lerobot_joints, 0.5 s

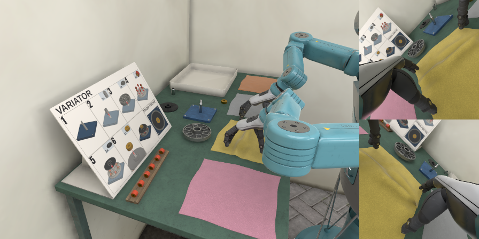R joints 114 33 -103 130 53 -86 103, 486 -96 38, 0 0 -100, 100 -3 0, 96, tips 15 -12 123, 21 106 124, 4 106 126. L joints 110 37 -99 131 51 -85 96, 490 103 38, 0 0 -100, -100 3 0, 96, tips 15 12 123, 21 -106 124, 4 -107 125. Torso joints 160. Base. Camera 408 853 565, 35 -79 -50, -92 -40 0
{"right_j1.pos": 114.0, "right_j2.pos": 33.3, "right_j3.pos": -103.5, "right_j4.pos": 130.4, "right_j5.pos": 52.7, "right_j6.pos": -85.8, "right_j7.pos": 103.0, "right_grip.pos": 100, "right_thumb_x.pos": 14.8, "right_thumb_y.pos": -12.0, "right_thumb_z.pos": 122.6, "right_index_x.pos": 21.4, "right_index_y.pos": 106.0, "right_index_z.pos": 124.0, "right_middle_x.pos": 3.9, "right_middle_y.pos": 106.3, "right_middle_z.pos": 125.5, "left_j1.pos": 109.8, "left_j2.pos": 36.9, "left_j3.pos": -99.1, "left_j4.pos": 130.6, "left_j5.pos": 51.0, "left_j6.pos": -85.4, "left_j7.pos": 95.7, "left_grip.pos": 100, "left_thumb_x.pos": 14.9, "left_thumb_y.pos": 11.9, "left_thumb_z.pos": 122.8, "left_index_x.pos": 21.2, "left_index_y.pos": -105.7, "left_index_z.pos": 123.9, "left_middle_x.pos": 4.0, "left_middle_y.pos": -106.6, "left_middle_z.pos": 125.3, "t1.pos": 159.6, "forward.pos": 0.0, "left.pos": 0.0, "turn_left.pos": 0.0}

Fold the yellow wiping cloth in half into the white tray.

{"right_j1.pos": 111.9, "right_j2.pos": 32.7, "right_j3.pos": -104.7, "right_j4.pos": 130.2, "right_j5.pos": 49.9, "right_j6.pos": -85.8, "right_j7.pos": 104.5, "right_grip.pos": 100, "right_thumb_x.pos": 14.8, "right_thumb_y.pos": -12.2, "right_thumb_z.pos": 122.6, "right_index_x.pos": 21.3, "right_index_y.pos": 105.3, "right_index_z.pos": 123.7, "right_middle_x.pos": 4.0, "right_middle_y.pos": 105.9, "right_middle_z.pos": 125.2, "left_j1.pos": 107.5, "left_j2.pos": 36.9, "left_j3.pos": -100.4, "left_j4.pos": 130.6, "left_j5.pos": 47.7, "left_j6.pos": -84.6, "left_j7.pos": 96.7, "left_grip.pos": 100, "left_thumb_x.pos": 14.6, "left_thumb_y.pos": 12.4, "left_thumb_z.pos": 123.0, "left_index_x.pos": 21.7, "left_index_y.pos": -105.9, "left_index_z.pos": 123.8, "left_middle_x.pos": 4.0, "left_middle_y.pos": -106.7, "left_middle_z.pos": 125.3, "t1.pos": 159.6, "forward.pos": -0.1, "left.pos": -0.1, "turn_left.pos": 0.0}
